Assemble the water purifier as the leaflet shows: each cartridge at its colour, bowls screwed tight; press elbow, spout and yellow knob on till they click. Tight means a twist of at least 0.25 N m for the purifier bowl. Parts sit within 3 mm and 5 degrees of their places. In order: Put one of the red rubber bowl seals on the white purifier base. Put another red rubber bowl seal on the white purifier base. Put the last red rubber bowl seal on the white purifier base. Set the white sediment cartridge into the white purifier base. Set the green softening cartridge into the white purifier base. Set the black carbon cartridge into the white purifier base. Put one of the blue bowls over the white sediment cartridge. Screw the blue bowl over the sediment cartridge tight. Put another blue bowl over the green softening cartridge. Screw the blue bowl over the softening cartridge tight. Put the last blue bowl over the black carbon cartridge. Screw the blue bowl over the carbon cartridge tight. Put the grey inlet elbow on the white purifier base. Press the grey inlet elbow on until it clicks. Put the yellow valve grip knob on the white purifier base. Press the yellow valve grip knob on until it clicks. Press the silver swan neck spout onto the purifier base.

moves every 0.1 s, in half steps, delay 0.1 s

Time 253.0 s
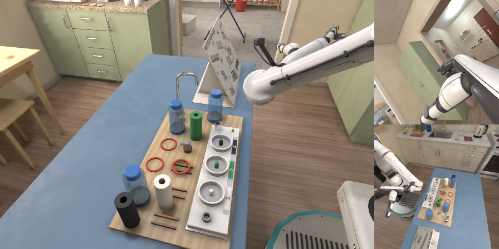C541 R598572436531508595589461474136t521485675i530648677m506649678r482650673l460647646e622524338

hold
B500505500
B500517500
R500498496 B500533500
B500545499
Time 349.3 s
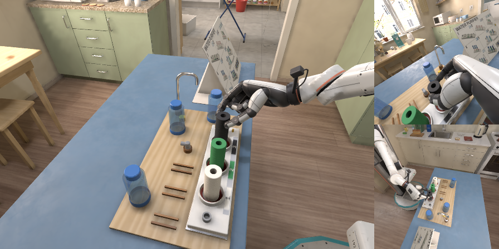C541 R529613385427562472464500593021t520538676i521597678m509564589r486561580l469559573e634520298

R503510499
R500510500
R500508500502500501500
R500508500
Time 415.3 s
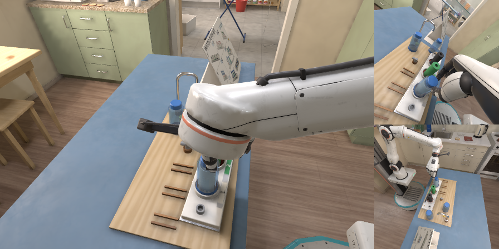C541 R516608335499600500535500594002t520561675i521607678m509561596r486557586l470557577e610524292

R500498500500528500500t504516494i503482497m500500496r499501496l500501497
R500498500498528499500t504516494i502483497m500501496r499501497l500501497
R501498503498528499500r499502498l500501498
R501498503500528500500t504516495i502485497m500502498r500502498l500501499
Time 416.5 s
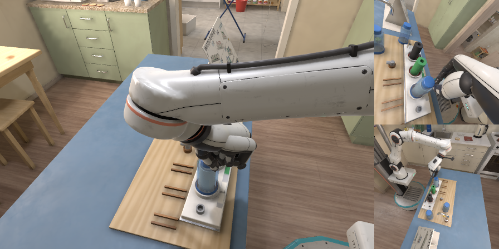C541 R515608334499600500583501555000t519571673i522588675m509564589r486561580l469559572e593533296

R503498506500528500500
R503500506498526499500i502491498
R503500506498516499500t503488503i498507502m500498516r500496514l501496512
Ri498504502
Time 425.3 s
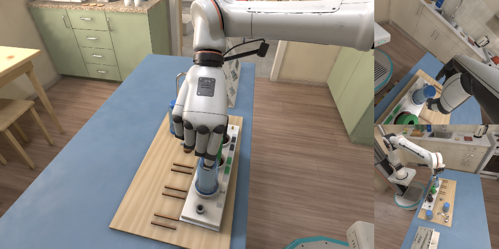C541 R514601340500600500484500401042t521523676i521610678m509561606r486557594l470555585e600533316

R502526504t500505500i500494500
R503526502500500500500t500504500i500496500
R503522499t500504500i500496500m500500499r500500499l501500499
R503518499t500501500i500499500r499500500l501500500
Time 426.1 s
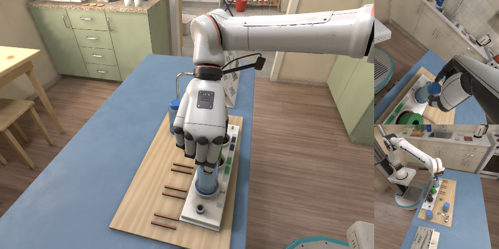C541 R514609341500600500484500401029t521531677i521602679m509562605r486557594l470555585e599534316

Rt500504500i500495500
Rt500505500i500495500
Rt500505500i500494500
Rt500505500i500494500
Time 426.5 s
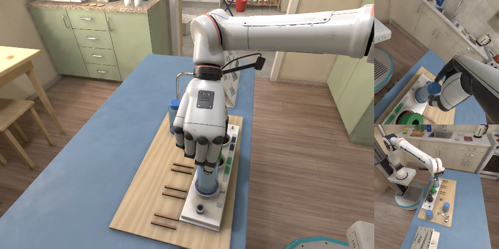C541 R514609341500600500484500401025t521534677i522599678m509562606r486557594l470555585e599533316

Ri500499500
Rt500504500
Rt500504499i500492498m500500499r500500499
Rt501511497i502484496m500500496r500501496l500501497
Rt502518495i503477494m500499495r500500496l501500496
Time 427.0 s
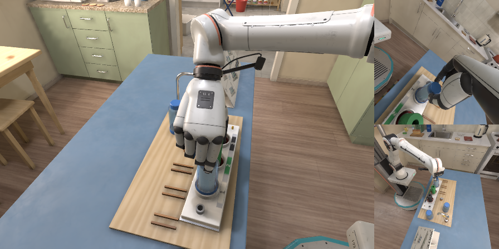C541 R514609341500600500484500401020t522538677i521596678m509562604r486557593l470555584e599533316

Rt501520495i503476494m500500495r500500496l501501496
R503498499500502500500i503477494m500500495r500500496l501501496
R503498499500512500500m500500496r500500496
R502498501500522500500m500500496r500501496l500501497
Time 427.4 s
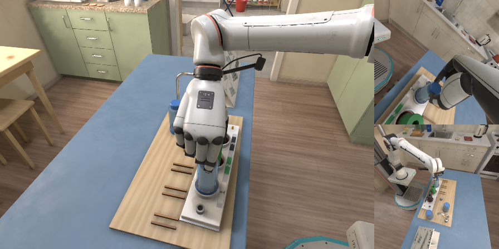C541 R514609340501600500480500402019t521538676i522595678m509562598r486557587l470557578e600533316

R502498501500526500500t503520495m500500496r500501496l500501497
R502498501502528501500m500500496r500501496l500501497
R502498501501528503500t507520495m500500496r499501496l500501497
R499498502501526503500m500501496l500501497
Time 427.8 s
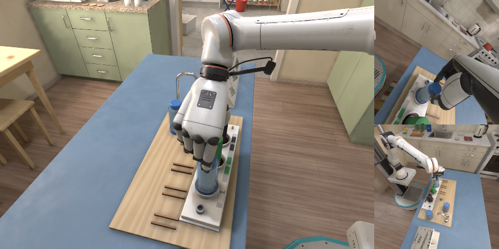C541 R514609340501600500461500408018t516539676i523595678m509562592r486558582l470558574e605530314

R499498502502522501500t510520495i501479494r499502498
R502498501500496500500
Rt514521495m500501499r500502499l500501499
hold
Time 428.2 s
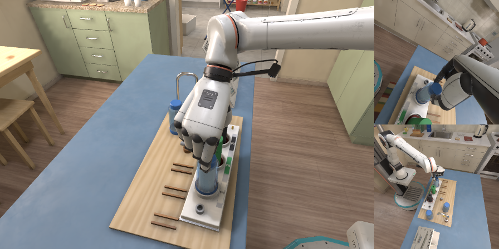C541 R514609340501600499460500408019t516539676i523594678m509564590r486560580l469559572e605530314

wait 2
Rt510515497i501485496
Rt503504499i500496499
Rt500499500i500501500
Rt500499500i500501500
Rt500498500i500501500
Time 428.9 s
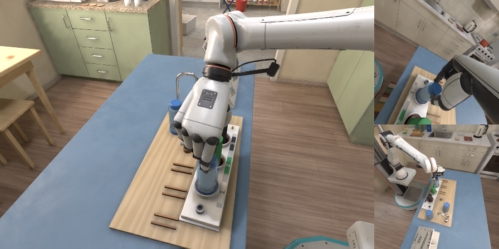C541 R514609340501600499459500409023t515537676i523597678m509564589r486561580l469560572e605530313

Rt500498500i500502500
Rt502494500i500505500m500499503r500499502l500499502
Rt503494500i499507499m500499508l501498505
Rt504496500i499504499m500499508r500498508l502496506
Rt503499500i499501500m499500509r500498506l501499505
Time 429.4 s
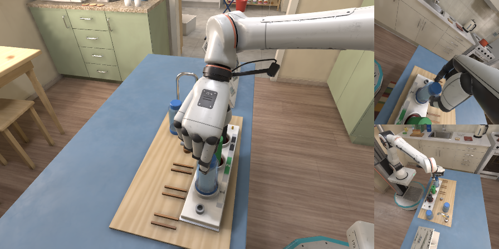C541 R514609341501600499459500409031t518531676i522603678m509563595r486559582l469558576e606529313

Rt502500500m499499508r500499504l500500505
Ri500499500m500499506r500500503l500500504
Rt501500500m500500503r500500503
Rr500500503l500500502
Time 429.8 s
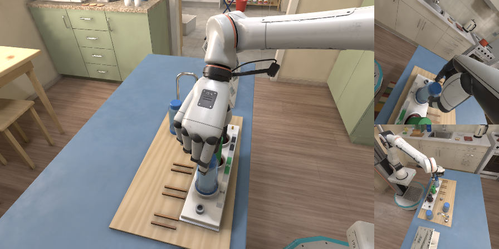C541 R514609340501600499459500409031t520530676i522603678m509562604r486558589l469557582e606529313

Rm500500501r500500503l501500502
R503496499t501495500i500504500r500500503
R502482501t501493500i500507500r500499502l501499501
R499470506
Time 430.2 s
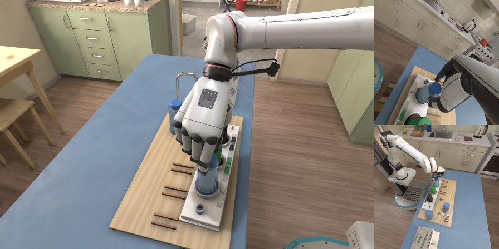C541 R514607341501600499459500409037t522526676i522607678m509562605r486557593l470556584e606529313

R493470524500504500500
R485478547500512500500
R476486571500528500500
R469494586499544502500
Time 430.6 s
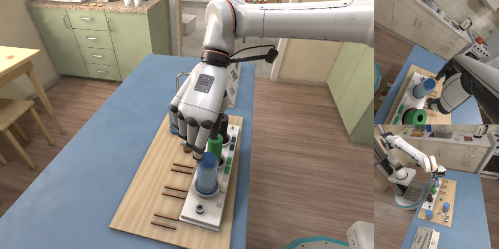C541 R510602350502600499449500414041t522524676i522610678m509562605r486557593l470556585e603532318

R468500592501552503500
R466502596501558503500
R465500593502560504500
R466500596502560504500
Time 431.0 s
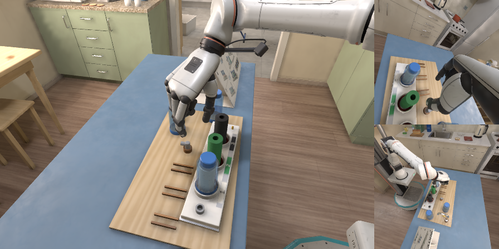C541 R503603371502600498418500442041t522523676i522610678m509562605r486557593l470556585e602536325

R467500594504560505500
R466502596505560503500
R465500593505560503500
R466502591505556503500
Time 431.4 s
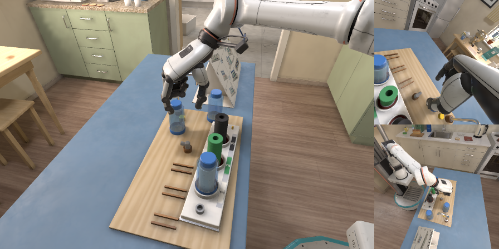C541 R495604392502600497401501484041t522523676i522610678m509562605r486557593l470556585e599540330

R469502583505544503500
R472502574504530505500
R479510553505516503500
R488516533505506503500
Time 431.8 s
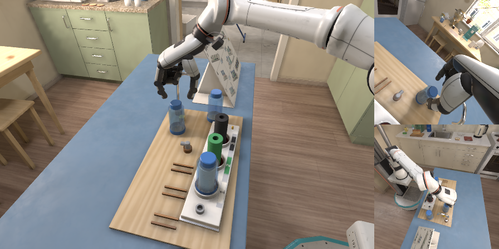C541 R490605408501600498400501508041t522523676i522610678m509562605r486557593l470556585e594548337

R495516513
R498510503
hold
R501500498
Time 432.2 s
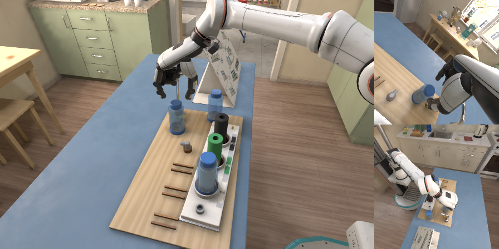C541 R489608410500600500400500508041t522523676i522610678m509562605r486557594l470556585e594549338

hold
hold
R502510497500502500500t500504500i500497500
R503520495t500506500i500496500
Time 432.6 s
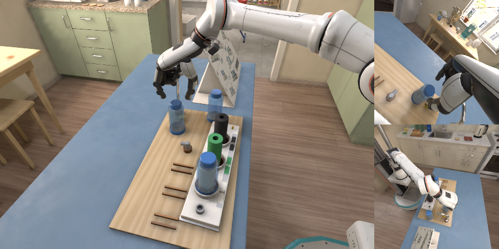C541 R489609410500600500400500509040t522524676i522609678m509562605r486557593l470556585e594548337

R503526495i500496500
R504524498t500504500i500496500
R503522499t500504500i500496500
R501518498i500496500
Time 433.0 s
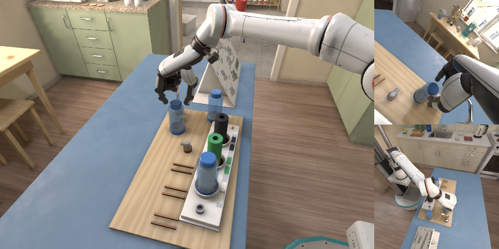C541 R489615410500600500400500509031t522531676i522604678m509562605r486557594l470556585e594548337

R501508498t500503500i500496500
Rt500503500i500496500
Ri499496500
Rt500503500i499496500
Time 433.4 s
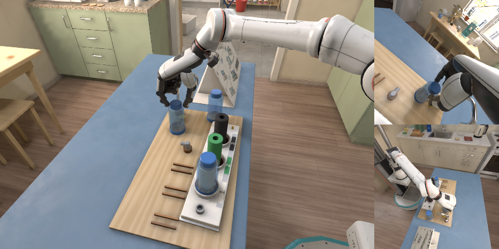C541 R489616410500600500400500509025t522534676i522599678m509562605r486557594l470556585e594548337

Rt500503500i500496500
Rt500503500i500495500
Rt500503500i499500500
Rt500502500i500497499
Rt500506499i501492498m500500496r500501497l500501497
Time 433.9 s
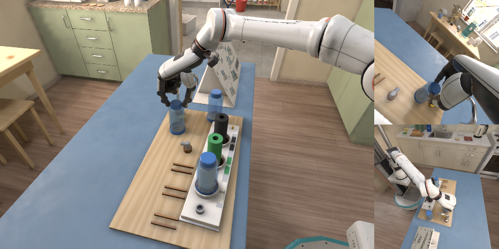C541 R489616410500600500400500509021t522537677i521598678m509562605r486557593l470556585e594548337

Rt501509498i502488497r500500496l501500496
R501496498m500500495r500500496l501501496
R502482497t500510498i501489498m500500495r500500496l501501496
R507464492i501490498r500500496
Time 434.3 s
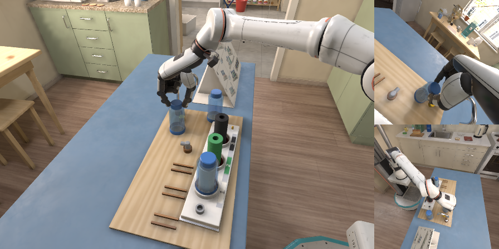C541 R489615409500600500400500509020t522537676i522595678m509562599r486557588l470557579e594548337

R517440478500498500500t501511498m500500496r500501496l500501497
R530428460501492498500m500500496r500501496l500501497
R539424444501476498500
R545426433500460500500m500500496r499501496l500501497
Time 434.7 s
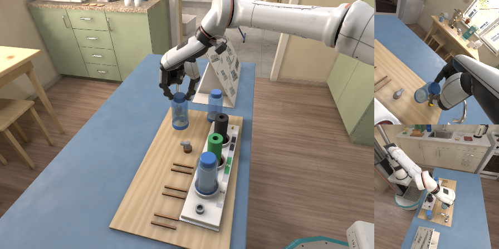C541 R494601402500600501400500501020t521537677i522595678m509562594r487558583l470558576e600541331

R547432433498450499500
R548434431498446496500m500501497r499502498l500501497
R552436428498444496500
R553436427498442496500m500502498r500502499
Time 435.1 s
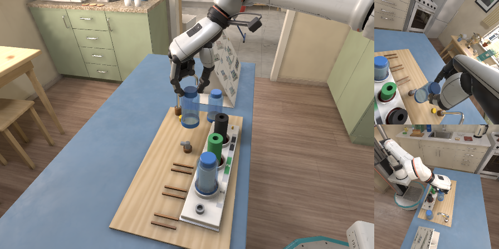C541 R505587387499600502407500462021t522537677i522595678m509563590r486560580l469559572e604536327

R553440427496444495500
R551446426496446495500
R549460429496454495500
R544478435496466495500
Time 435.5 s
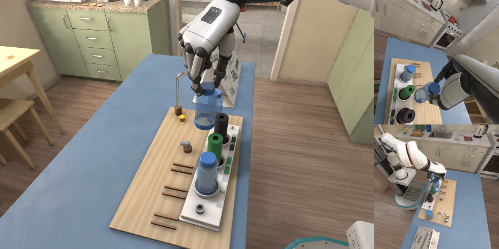C541 R516576371499600502429501430021t522537677i522595678m509564589r486560580l469559572e606533324

R531504453496480495500
R519524474496490495500
R509526489
R503516495
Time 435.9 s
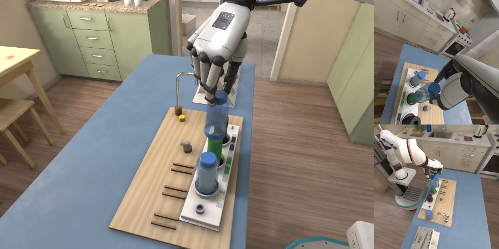C541 R520579365500600501436501423021t522537677i522595678m509564589r486560580l469559572e609530320

hold
R503502499
hold
hold
